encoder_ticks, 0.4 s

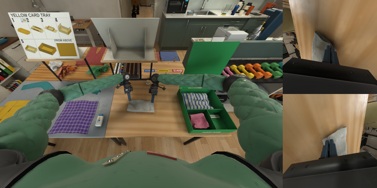R joints 67 36 -98 96 103 -83 -31, 618 -100 34, -57 11 -81, -82 0 58, 2. L joints 55 37 -79 95 94 -93 -32, 635 109 40, -56 -14 -82, 83 -1 -56, 2. Torso joints 832. Base. Head 0 52. Camera 141 0 763, 61 0 -79, 0 -100 0
2816,2457,936,3135,3219,1101,1692,2,2674,2463,1149,3125,3117,985,1684,2,832,0,0,2048,2049,2639

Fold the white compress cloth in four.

2813,2454,936,3127,3225,1096,1687,4,2675,2461,1150,3121,3117,984,1683,3,832,0,0,2048,2048,2638
